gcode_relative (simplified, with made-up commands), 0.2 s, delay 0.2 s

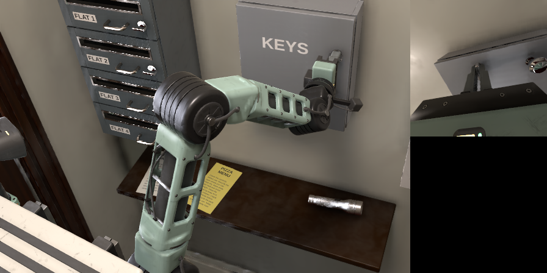R 854 -229 1509, 99 12 0, 0 1 -100, 8. Camera -153 -586 2272, 57 45 -69, 53 -84 -12

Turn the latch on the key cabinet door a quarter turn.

G91 G1 X-0.2 Y0.4 Z0.2 A0.0 B0.0 C0.0 S36.5
